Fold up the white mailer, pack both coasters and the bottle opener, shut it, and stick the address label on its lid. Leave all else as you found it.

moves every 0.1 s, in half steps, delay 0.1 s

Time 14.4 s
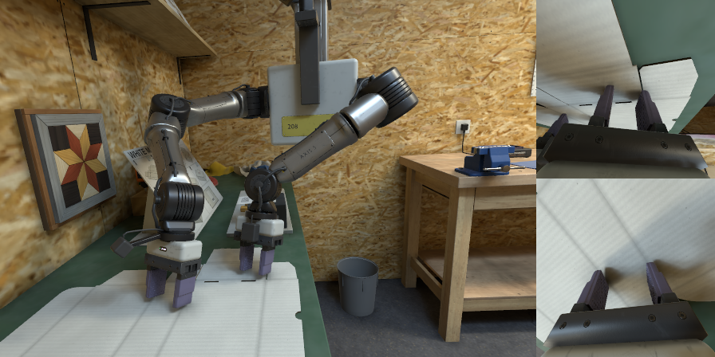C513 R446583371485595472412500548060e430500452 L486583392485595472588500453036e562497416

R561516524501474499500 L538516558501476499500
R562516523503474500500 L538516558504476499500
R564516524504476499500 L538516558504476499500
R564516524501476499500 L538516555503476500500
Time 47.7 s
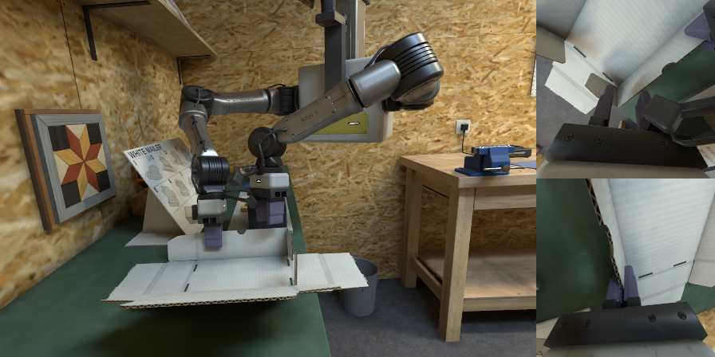C513 R460578413499596474501474404002e440491492 L495563412497598480444514582036e568483404

L492502517492554483500e476492516
L492508517492554483500e477500514
L489514514492550486500e476500516
L493538501494532492500
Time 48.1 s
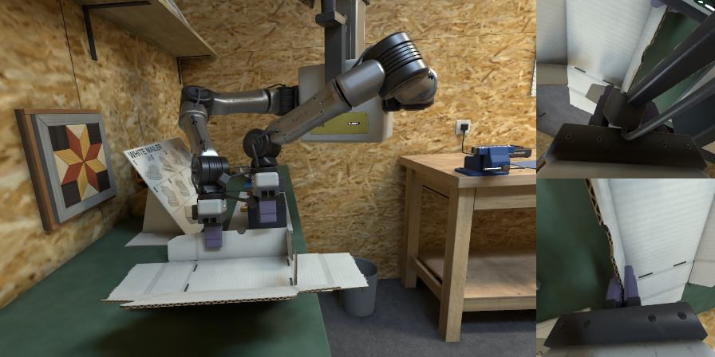C513 R460578413499596474501474404002e440491492 L493564416500597475483525595036e563481408

L497558489499514496500
L503564483
L501554484
L500534492
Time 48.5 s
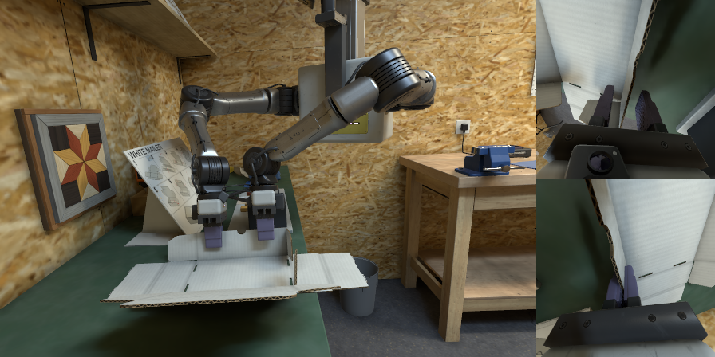C513 R460578413499596474501474404002e440491492 L492576414501596473499527596036e560488409

hold
L500500500
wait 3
R500500500501500499534 L500500500500500500464
hold
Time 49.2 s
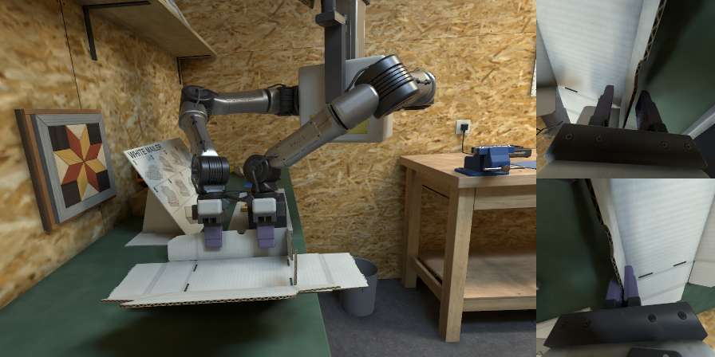C513 R460578413499596474501474404002e440491492 L492579413500596473499527596036e560491409

hold
hold
hold
hold
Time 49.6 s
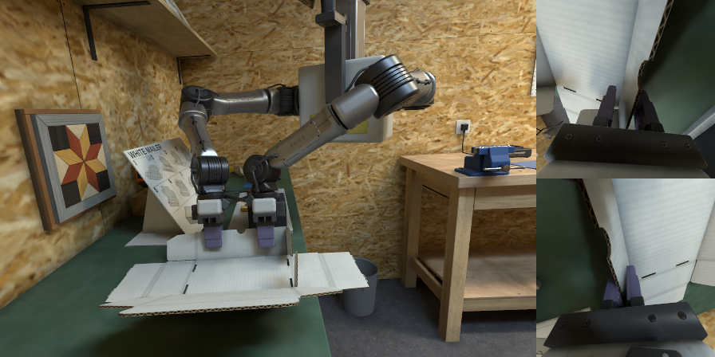C513 R460578413500597474501474403012e440491492 L492579413500596473499527596025e560491409

hold
hold
hold
hold
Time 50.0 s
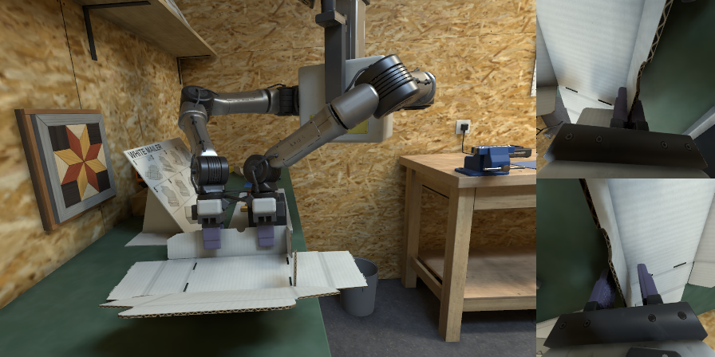C513 R460578413500597474501474403036e440492492 L492579413500596472499528596002e559491409

R500490503
R500474508
R500452514
R499432518e487448521
R500438506500506500500e496456510 L499500484500506500500
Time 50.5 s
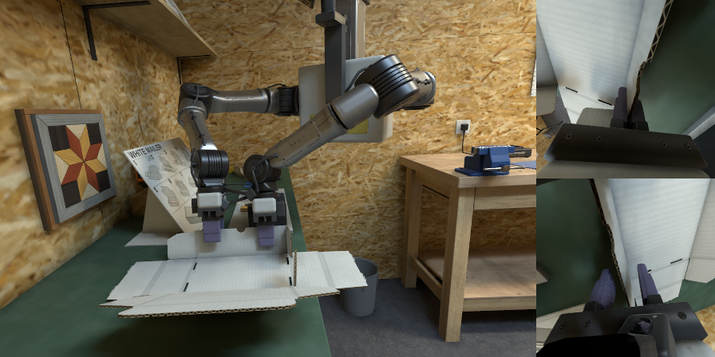C513 R461572415500597474501474403036e438488494 L492579413500596472499528596002e559491409

R499470479500516500500 L497500455500514500500
R501496459501528499500 L500500429500522500500e521500487
R507500456501540496500 L506500421500528500500
R511500469503550494500 L511500429500532500500
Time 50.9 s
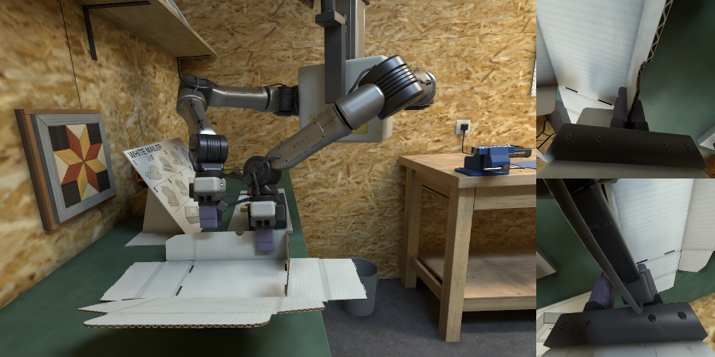C513 R460565412497597475490474404036e440483493 L492579405497596472508528596002e562492408

R516502487501556493500e523494475 L517502443500532500500
R523502497501560493500e520488480 L521500453500532500500
R524500504501560490500e516488484 L523500458500530500500
R527500507501560490500 L523500460500530500500
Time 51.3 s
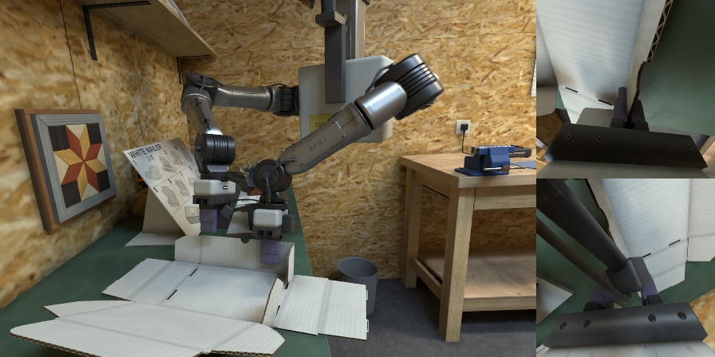C513 R464565408492597478451477416036e445482487 L495579392491596474532528591002e569492403

R528502508501560490500 L521502465500528500500
R531502511499560490500 L520500469500528500500
R530502513497560489500 L518500470500526500500
R528500514499560487500e507488496 L518500473501524499500
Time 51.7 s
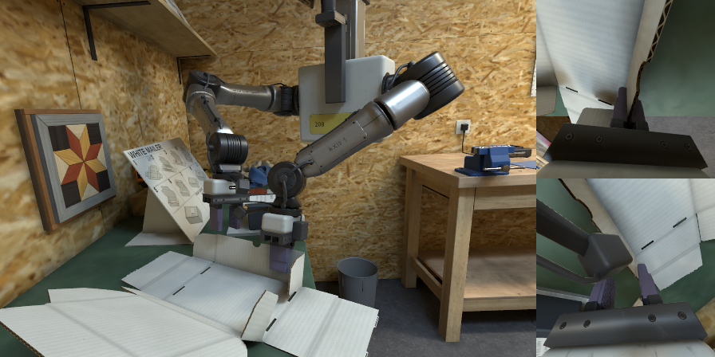C513 R470565409491598482418482445036e447481485 L499579384485596476551528581002e576493400

R531500514499560487500 L517500475501524499500
R533500513497562489500 L516500473500524500500
R534502514497560489500 L514500475500524500500e517498494
R533502516497560489500 L513502476500522500500e516500496
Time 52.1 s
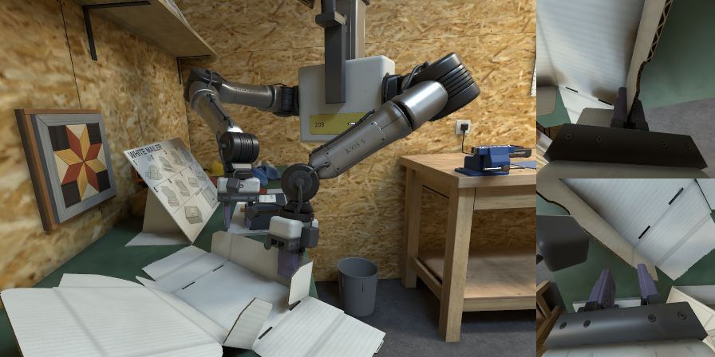C513 R475565412492598484402489482036e449479483 L503579379482596479564528572002e582494398

R530502516496560487500 L511500477500522500500
R530502516494560489500 L511500477500520500500
R534502517494560489500 L510502479500520500500
R535500516494560489500e508492494 L508500480501520499500
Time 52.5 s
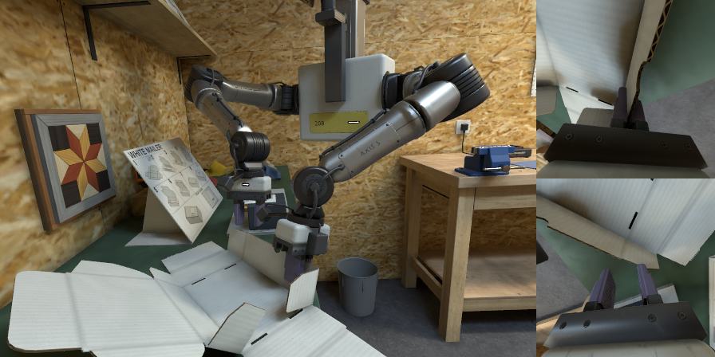C513 R483565415493598484405498532036e449478483 L506579373478596483576528558002e586495397

R533500516493560487500e507492496 L508500480501520499500
R533502516493560487500e507492496 L507500479500518500500
R537502514492560489500 L506500480500518500500
R541508510493558490500 L507502479500522500500
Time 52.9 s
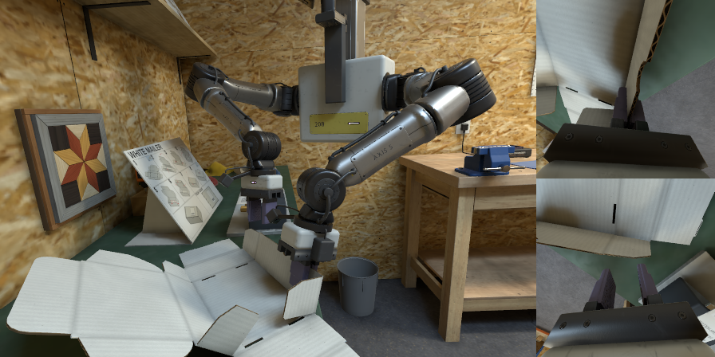C513 R490566419494598482429509570036e451476482 L507579368476596487584528547002e588497396

R544516507493558490500 L507502476500524500500
R549530501496552493500 L506500475500524500500
R554540494496540496500e538530465 L504500476500522500500
R541536493497526497500e538524467 L504500482500518500500
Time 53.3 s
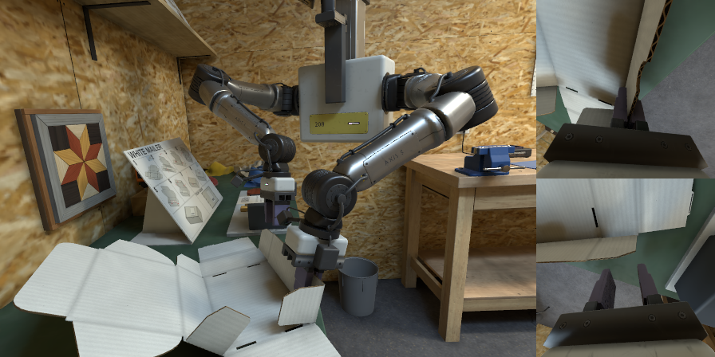C513 R500569420493598480464516592036e455479478 L509579364473596491591528531002e590500396

R518518496499512499500e517512486 L503500492
R501504499500504500500
hold
hold
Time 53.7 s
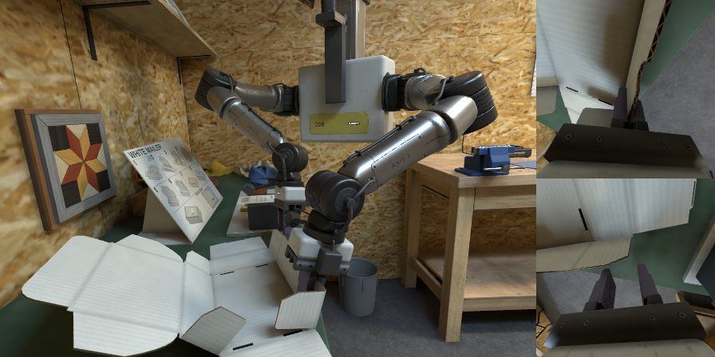C513 R505574419491598480475518595036e459482474 L509579361473596493593528524002e590502396

L500502500
hold
R500502500e503496497 L500502500e492492503
Re504492496 Le490488504
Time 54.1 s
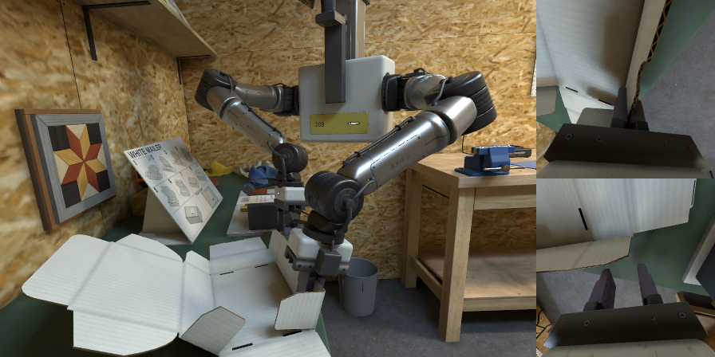C513 R505574419491598480475517595036e459483474 L509579361473596493593528524002e590502396

Re506490494 Le489488506
Re506492494 Le487490507
Re506490494 Le487488507
Re506490494 Le487488507
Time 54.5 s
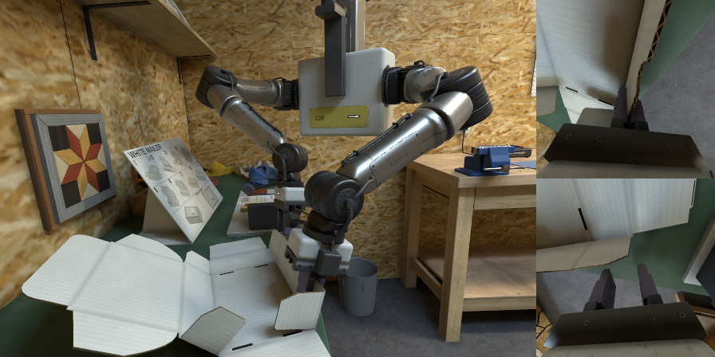C513 R505574419491598480475517595036e460480473 L509579361473596493593528524002e588499397

R500500500e507490496 Le489490508
R500498500e506490497 Le489490508
Re506492497 L500500500e490492507
Re504494499 Le492494506
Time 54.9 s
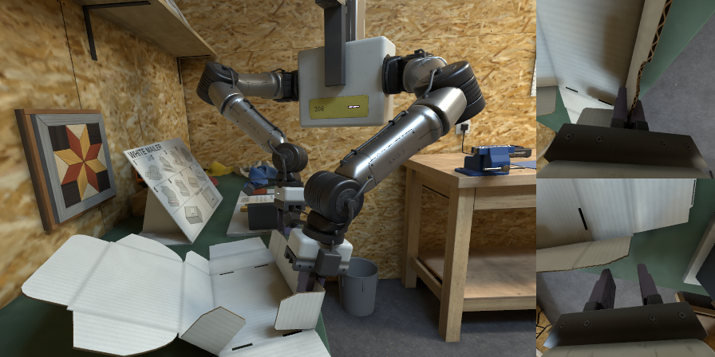C513 R505574419491598480475517595036e462478472 L509579361473596493593528524002e585497399

L500498500
R500498500
hold
hold
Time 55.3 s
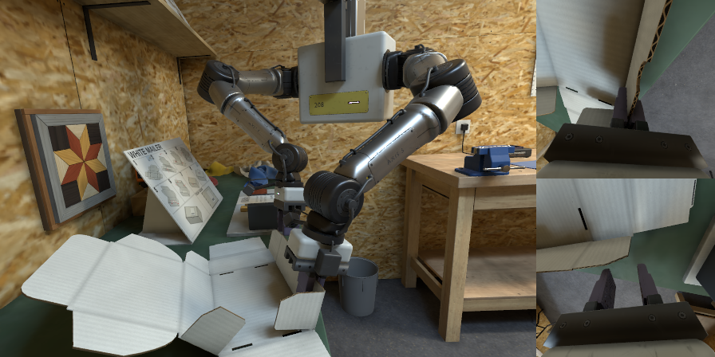C513 R505574419491598480475517595036e462478471 L509579361473596493593528524002e585496400

hold
L501500501
R501500501 B501499501
R503500503 L503500503 B502497502
R504500504500502500500 L503500503500502497500 B503495504
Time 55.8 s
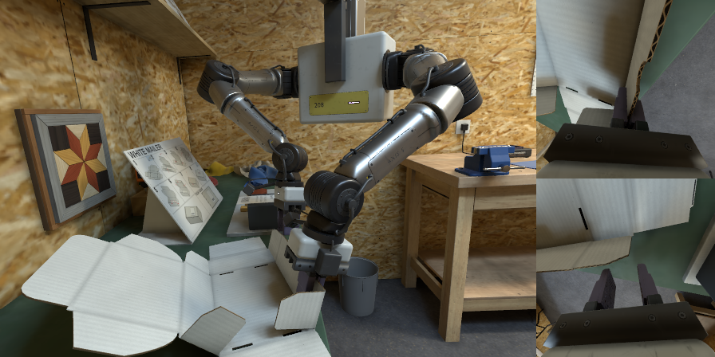C513 R505574419491598480475517595036e462478471 L509579361472596493593528524002e585496400

R506500506 L501500504 B504494506
R508500506500502500500 L500500506500504500500 B505492507
R511498506500504500500 L503500506500504500500 B505491508
R510500507500504500500 L503500506500504500500 B506489509
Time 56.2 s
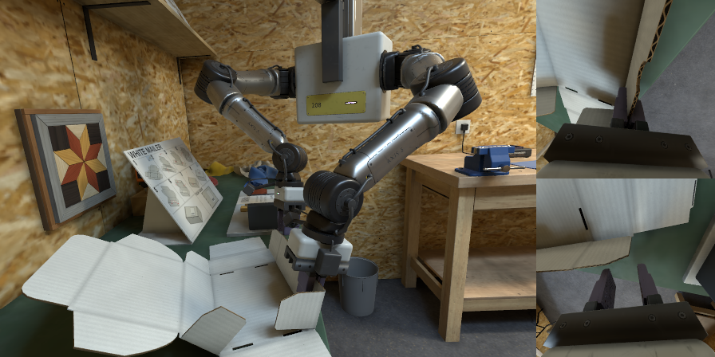C513 R505574419491598480475517595036e460478469 L509579361473596493593528524002e584496400

R511500508500504500500 L503500508500504500500 B507488510
R511500508500504500500 L503500508500504500500 B507487511
R513500507500504500500 L503500506501504499500 B507487512
R516500510500506500500 L504500507500504497500 B508487512
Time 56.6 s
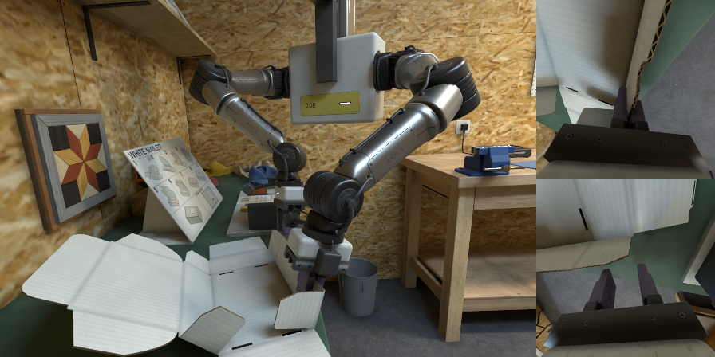C513 R505574419491598480475517595036e457478466 L509579361473596493593528524002e584495400

R516500507500506500500 L507500507499504499500 B508486512
R514500506500504500500 L506500506500504500500 B507485512
R514502508500504500500 L504502507500504500500 B507486512
R513500507500504500500 L503502508500506500500 B507487512
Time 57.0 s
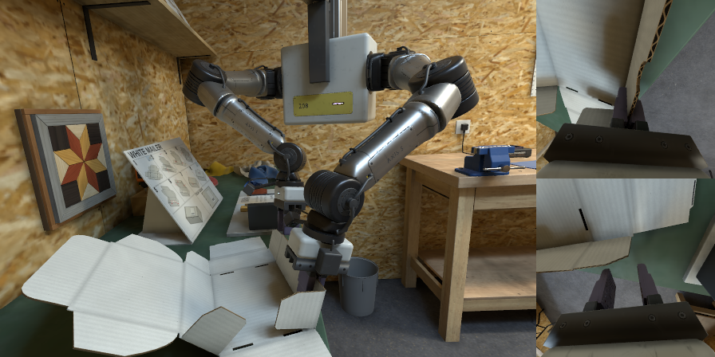C513 R505574419491598480475518595036e454479462 L509579361473596493593528524002e584495401

R513498504500504500500 L504498504 B506487511
R511500506500504500500 L504500504500504497500 B506488510
R510502507500504500500 L503502506 B506489509
R510500501 L501500501500504500500 B504490508
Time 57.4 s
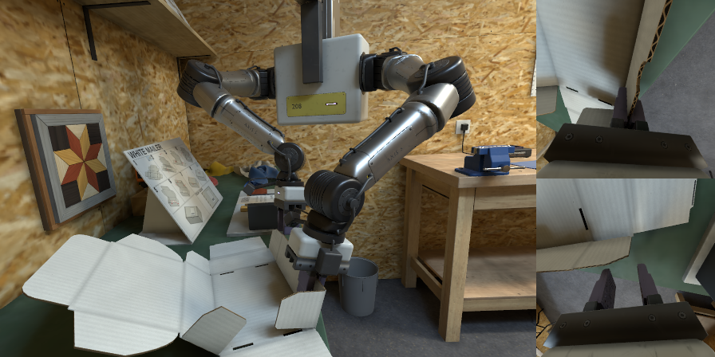C513 R505574419491598480475517595036e451479458 L509579361473596493593528524002e583495402

R508498503500502500500 L504500501 B503492506
R507500504e510496496 B503494505
R504500501500502500500 L503500500 B502496504
B501497502
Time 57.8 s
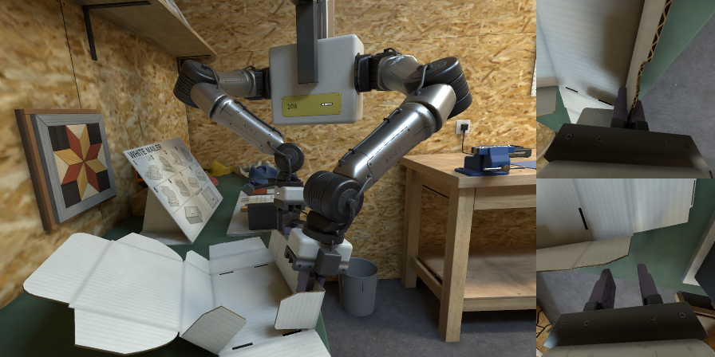C513 R505574420491598480475517595036e450479456 L509579361473596493593528524002e582495402

R501502501
hold
hold
R492522500e486530508 L501502499
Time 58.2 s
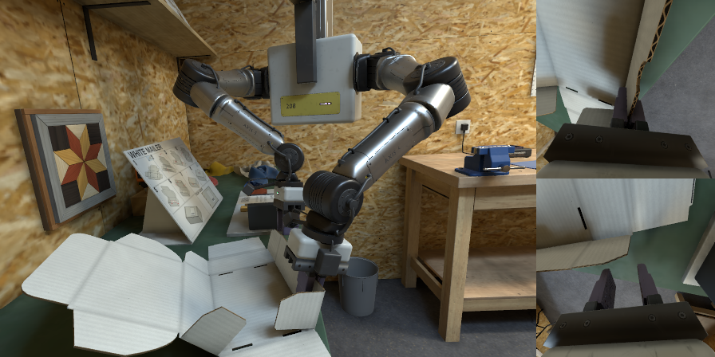C513 R505574419491598480475517595036e450479455 L509579361473596493593528525002e582494403

R476538501e472552517 L500504500
R453528504e448550530 L499506501
R438502500e434536538 L499506501
R434488487e436522538
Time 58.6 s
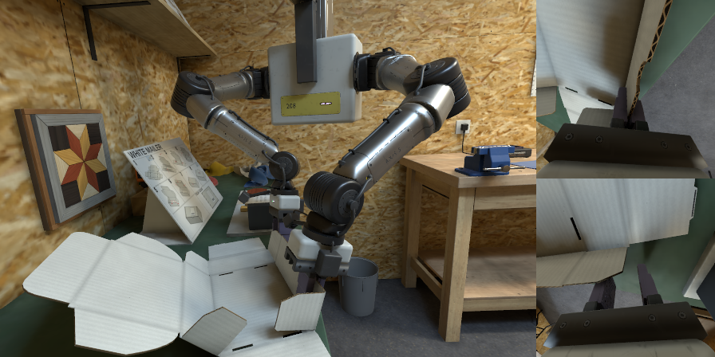C513 R500579420491598480475517595036e444487459 L509580361473596493593528525002e582495403

R438486472
R453486456
R467486442 L503500500
R484490434
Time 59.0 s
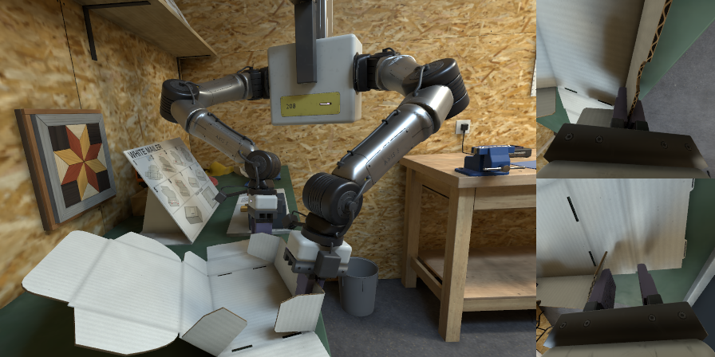C513 R488577416491598480475517595036e435489464 L509580361473596493593528525002e581495403

R500494432e534502480
R521500436e548508475
R535504442e558514473
R545510460
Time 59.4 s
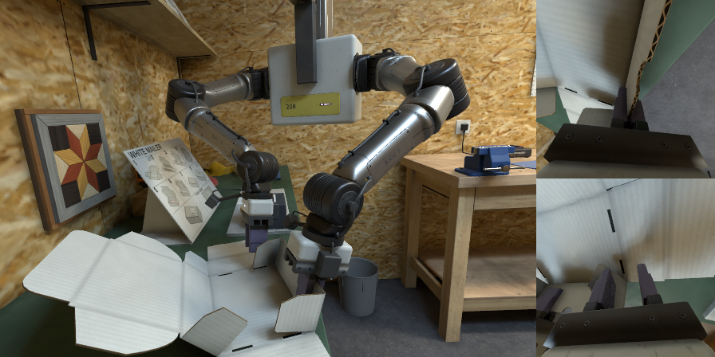C513 R487575400491598480475517595036e441490461 L509580361473596493593528525002e582495403

R542510477
R527506490
R507498496
R484478499
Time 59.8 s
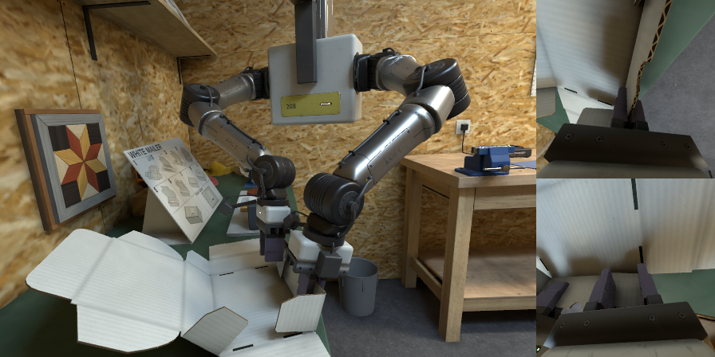C513 R494577394491598480475517595036e451493457 L509580361473596493593528524002e582495403

R466454503500498500500
R458432514497490503500e446444514
R458430525496480507500e442436518
R455458531494464514500e449450523
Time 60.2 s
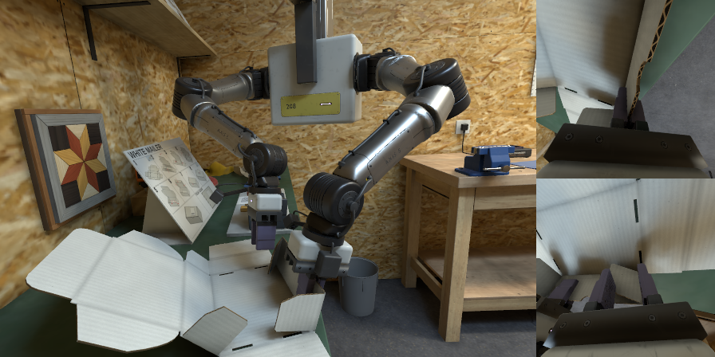C513 R489568395491597479472518594036e444487459 L509580361473596493593528524002e582495403

R450494527493452518500e459468521
R450512524492446520500
R450516524493444521500
R453510524492444520500
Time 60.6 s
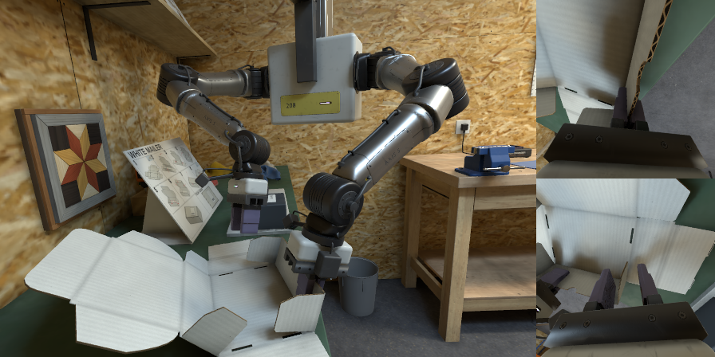C513 R479564401487594470442518579036e434479463 L509580361473596493593528524002e581495403

R452512523492444520500e456498533
R452514523490444521500e452508537
R453514524490444521500e450516544
R455514525492446520500e450520547
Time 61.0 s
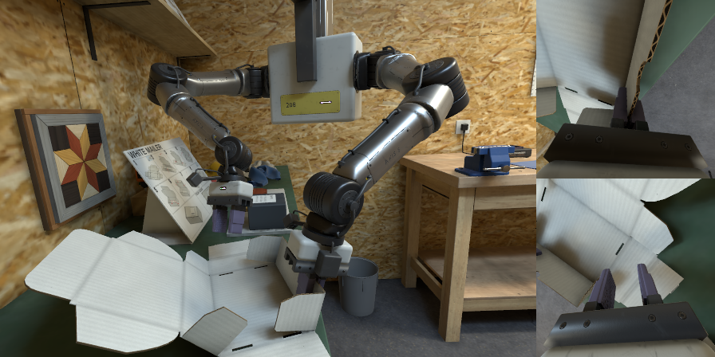C513 R469566406488590458412510546036e425478470 L509580361473596493593528524002e581495403

R449510520492446520500e452514548
R436524507493452518500e455528551
R431530490492460514500e466532542
R445550470494476508500e494542514
